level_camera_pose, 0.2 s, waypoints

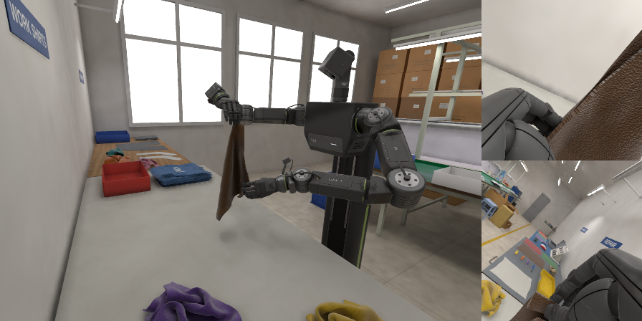R -15 71 852, 22 87 -45, 39 -50 -77, 0, tips 16 37 103, 17 49 106, 3 45 104, -10 41 103, -24 43 92. L 33 298 826, -66 31 69, 72 0 69, 26, tips 12 -20 104, 18 -58 105, 4 -59 105, -10 -59 102, -23 -61 92. Base. Camera 514, 1 24 97, 100 -3 0
R496518463522587455539450423000t500500500i500500500m500500500r500500500l500500500 L508575456434531569572500569026t500500500i500500500m500500500r500500500l500500500 B500500500

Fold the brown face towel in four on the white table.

Rt499515493i500485494m501497499 Li500501500
